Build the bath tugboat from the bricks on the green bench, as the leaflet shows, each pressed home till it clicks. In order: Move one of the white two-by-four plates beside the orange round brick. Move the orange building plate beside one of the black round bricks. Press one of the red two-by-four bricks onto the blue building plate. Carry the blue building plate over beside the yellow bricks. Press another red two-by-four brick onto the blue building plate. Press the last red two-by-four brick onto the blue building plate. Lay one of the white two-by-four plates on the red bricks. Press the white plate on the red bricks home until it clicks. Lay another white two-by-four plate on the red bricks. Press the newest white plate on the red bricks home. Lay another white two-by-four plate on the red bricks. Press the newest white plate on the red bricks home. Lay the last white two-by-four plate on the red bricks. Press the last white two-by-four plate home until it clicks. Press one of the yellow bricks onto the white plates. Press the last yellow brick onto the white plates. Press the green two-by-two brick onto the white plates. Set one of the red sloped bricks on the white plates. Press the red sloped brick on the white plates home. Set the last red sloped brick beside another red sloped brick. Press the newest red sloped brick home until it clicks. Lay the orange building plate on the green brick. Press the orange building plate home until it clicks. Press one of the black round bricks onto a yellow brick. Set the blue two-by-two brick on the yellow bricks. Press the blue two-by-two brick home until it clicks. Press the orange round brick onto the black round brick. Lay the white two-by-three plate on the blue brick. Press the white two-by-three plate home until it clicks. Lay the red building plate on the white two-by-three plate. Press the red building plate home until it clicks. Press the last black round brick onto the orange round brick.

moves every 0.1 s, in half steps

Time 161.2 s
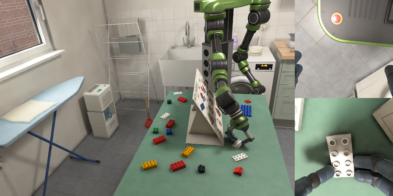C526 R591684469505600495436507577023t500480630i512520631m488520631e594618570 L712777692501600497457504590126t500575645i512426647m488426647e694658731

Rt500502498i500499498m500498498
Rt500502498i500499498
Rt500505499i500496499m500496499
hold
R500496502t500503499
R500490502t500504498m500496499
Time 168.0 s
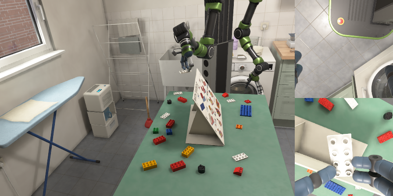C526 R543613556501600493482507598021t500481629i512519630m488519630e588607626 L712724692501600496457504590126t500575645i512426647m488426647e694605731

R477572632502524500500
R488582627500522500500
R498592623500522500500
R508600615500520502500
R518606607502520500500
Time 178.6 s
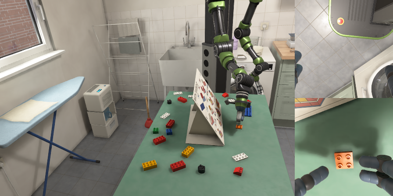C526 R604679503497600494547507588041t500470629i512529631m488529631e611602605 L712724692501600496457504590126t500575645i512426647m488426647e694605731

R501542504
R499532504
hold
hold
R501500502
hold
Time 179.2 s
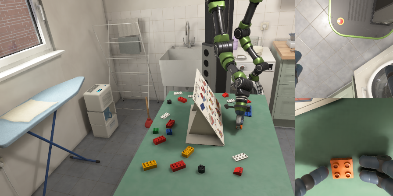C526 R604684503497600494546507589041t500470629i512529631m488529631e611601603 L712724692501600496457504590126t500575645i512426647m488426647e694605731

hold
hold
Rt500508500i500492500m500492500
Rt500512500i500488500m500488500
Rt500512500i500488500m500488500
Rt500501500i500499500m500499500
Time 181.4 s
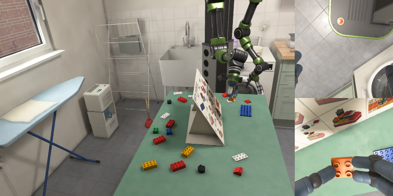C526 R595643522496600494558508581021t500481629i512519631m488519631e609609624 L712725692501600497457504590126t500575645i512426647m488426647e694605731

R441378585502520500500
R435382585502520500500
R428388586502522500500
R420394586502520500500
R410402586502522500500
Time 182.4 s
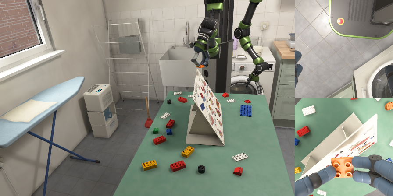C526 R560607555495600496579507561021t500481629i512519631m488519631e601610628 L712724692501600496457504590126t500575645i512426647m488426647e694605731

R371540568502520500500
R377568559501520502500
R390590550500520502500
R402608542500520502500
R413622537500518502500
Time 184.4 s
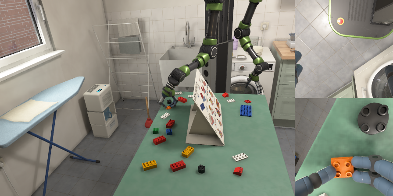C526 R513683576493600498595507532021t500481629i512519631m488519631e597611639 L712724692501600496457504590126t500575645i512426647m488426647e694605731

Rt500503499
Rt500501500i500499500m500499500
R500496500t500499500i500501500m500501500
R500494500t500498500i500503500m500503500
R500490500t500496500i500504500m500504500
R501484502t500489500i500511500m500511500
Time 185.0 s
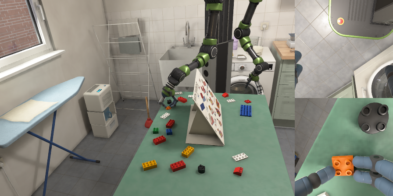C526 R513683576493600498595507532025t500479629i512521631m488521631e597611639 L712724692501600496457504590126t500575645i512426647m488426647e694605731

R501470502t500489500m500510500
R501456502
R502440500
R502436500
R502450500
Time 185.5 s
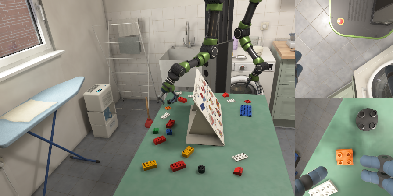C526 R513674576493600497595507532045t500468629i512531631m488531631e598612640 L712724692501600496457504590126t500575645i512426647m488426647e694605731

hold
hold
hold
Rt500500501
Rt500494506i500505505m500505505
Rt500481514i500519513m500518513
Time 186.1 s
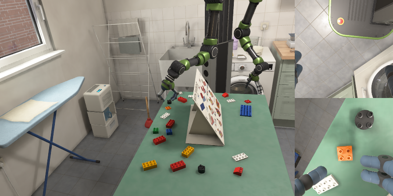C526 R513670576493600498595507532048t500467631i512532632m488532632e598612640 L712724692501600496457504590126t500575645i512426647m488426647e694605731

Rt500466516i500533516m500533516
Rt500467511i500536510m500536510
Rt500479504m500524503
Rt500489499i500511499m500511499
Rt500495499
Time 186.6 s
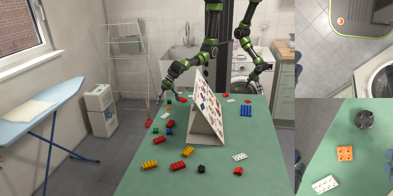C526 R513670576493600498595507532126t500428646i512573647m488573647e598612640 L712724692501600496457504590126t500575645i512426647m488426647e694605731

Ri500501500
R503498505500504500500t500503499i500496500m500496500
R508494518498526500500t500512500i500487500m500488500
R516490535496554499500m500488500
R522488546496580499500t500511500i500489500m500489500
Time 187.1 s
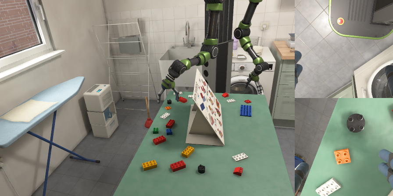C526 R515670579493600497599507514108t500436646i512561647m488562647e599612640 L712724692501600496457504590126t500575645i512426647m488426647e694605731

R523490549495594497500t500511500i500489500m500489500
R522490546495600497500t500511500i500488500m500488500
R522494544495602497500t500504500i500500499m500500499
R521494540497602497500t500507500i500495500m500494500
R522496538497602495500t500502500m500497500
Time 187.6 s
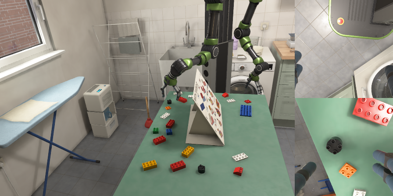C526 R519668589494600497583504445086t500448646i512552646m488552646e600612640 L712724692501600496457504590126t500575645i512426647m488426647e694605731

R520496536497602495500t500504499m500495500
R523496534497602497500t500508500i500493500m500493500
R523496534492602498500t500519499i500486500m500486500
R525496535487598503500t500499500i500500499m500500501
R527498535472594512500t500494500i500504500m500504500
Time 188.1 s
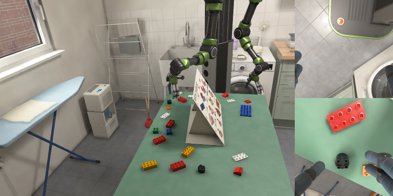C526 R524668595492600495525497403067t500458646i512543646m488543647e597611638 L712724692501600496457504590126t500575645i512426647m488426647e694605731

R530500538462588520500
R531500536456586522500
R529500534454588520500
R526500529456590512500
R525502526457592506500
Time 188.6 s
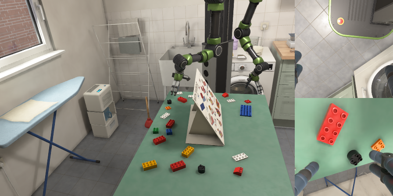C526 R529668602469592477464467413079t500451646i512548647m488548647e609613649 L712725692501600496457504590126t500575645i512426647m488426647e694605731

R521502524459592499500
R522502522461594493500
R522502520464594485500
R523502518468594480500
R524502518473594475500
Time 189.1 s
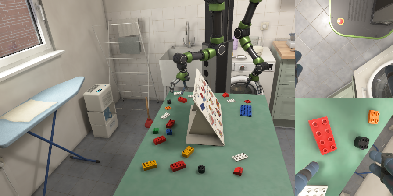C526 R534668606460589479417455467079t500451646i512548647m488548647e616613654 L712724692501600496457504590126t500575645i512426647m488426647e694605731

R525502516476594472500
R527504515479594466500
R529506509483592459500
R528508496491590453500
R525508481496586448500
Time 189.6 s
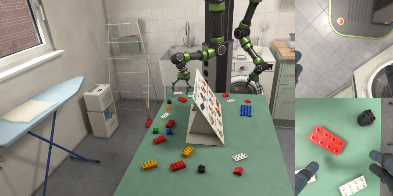C526 R540670608475596491408480533079t500451646i512548647m488548647e617613653 L712725692501600496457504590126t500575645i512426647m488426647e694605731

R515510462504584448500
R503508451507582452500
R496510448506574466500
R494514455502562482500
R496512472501542494500
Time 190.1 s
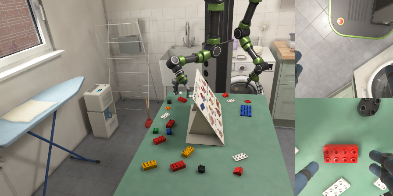C526 R540673598500600500436500577079t500451646i512548647m488548647e607613649 L712724692501600496457504590126t500575645i512426647m488426647e694605731

R499506487
hold
hold
hold
R498514500498498501500
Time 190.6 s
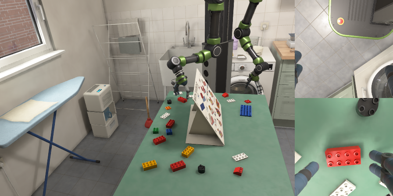C526 R540673598500600501441499580079t500451646i512548647m488548647e608613649 L712724692501600496457504590126t500575645i512426647m488426647e694605731

R499528498
R500534498
R500528500498500500500
hold
hold
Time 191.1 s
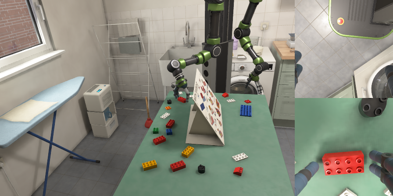C526 R540679597500600499440500580079t500451646i512548647m488548647e607613648 L712724692501600496457504590126t500575645i512426647m488426647e694605731

R502500500
hold
R502500500
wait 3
R502500500
hold
hold
Rt500508500i500492500m500492500
Rt500512500i500488500m500488500
Rt500512500i500488500m500488500
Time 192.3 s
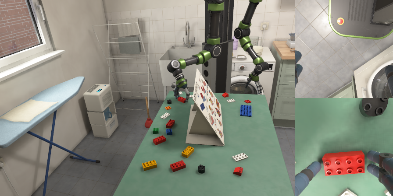C526 R540679597500600499440500580068t500457646i512542647m488542647e607613649 L712724692501600496457504590126t500575645i512426647m488426647e694605731

Rt500512500i500488500m500488500
Rt500505499i500496499m500497499
Rt500516496i500489498m500489498
Rt500527492i500481496m500481496
Rt500528492i500478496m500478496
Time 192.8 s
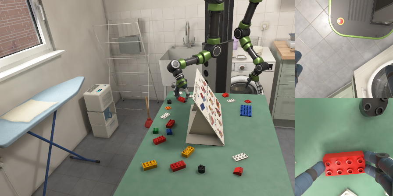C526 R540679597500600499440500580057t500463645i512538647m488538646e607613649 L712724692501600496457504590126t500575645i512426647m488426647e694605731

R495490503500492500500t500529492i500475495m500475495
R484476507500476500500t500528492
R468466515499456506500
R448468527498436516500
R441472540497424532500
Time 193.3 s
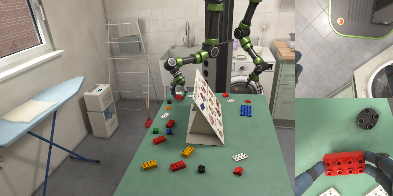C526 R534674600495600498421497562057t500464645i512538647m488538646e603613647 L712724692501600496457504590126t500575645i512426647m488426647e694605731

R447476549497422547500
R476476548498420553500
R515478541502418552500
R547482526508412545500
R563486513514410538500
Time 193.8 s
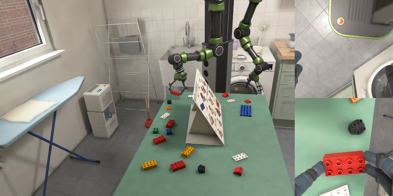C526 R533670608465593485406466507057t500464645i512538647m488538646e613613651 L712724692501600496457504590126t500575645i512426647m488426647e694605731

R563490503519408531500
R560494498523406526500
R559494495524406520500
R557496493527406517500
R558494491528406513500
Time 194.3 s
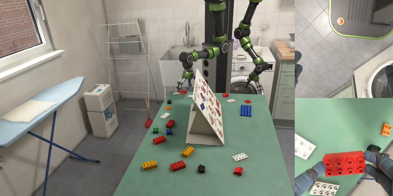C526 R545668607464590474432456442057t500464645i512538647m488538646e624611659 L712724692501600496457504590126t500575645i512426647m488426647e694605731

R558496489530406511500
R560494490529406507500
R560496488532406505500
R563494484530406503500
R564496482531406501500
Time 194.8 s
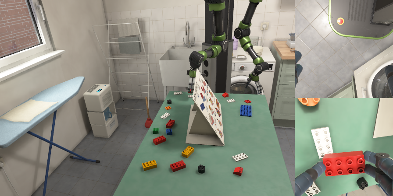C526 R558667604477594474490471405057t500464645i512538647m488538646e625610667 L712725692501600496457504590126t500575645i512426647m488426647e694605731

R566496481531406499500
R569496477531406497500
R574494474531406497500
R577496471532406495500
R581496470532406493500
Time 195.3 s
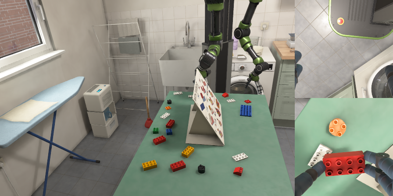C526 R574666599493599487555493417057t500464645i512538647m488538646e619610672 L712725692501600496457504590126t500575645i512426647m488426647e694605731

R582496466530406493500
R584496466526404494500
R584496466517402496500
R583498464509402498500
R583498464502402499500
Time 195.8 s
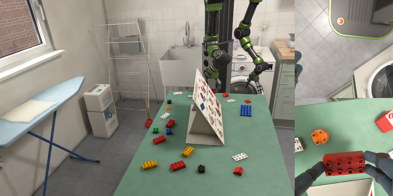C526 R592666592499600501596501472057t500464645i512538647m488538646e611610673 L712724692501600496457504590126t500575645i512426647m488426647e694605731

R583498462500402498500
R584496458500400498500
R588496451499400496500
R591498444499400496500
R598498433499402496500
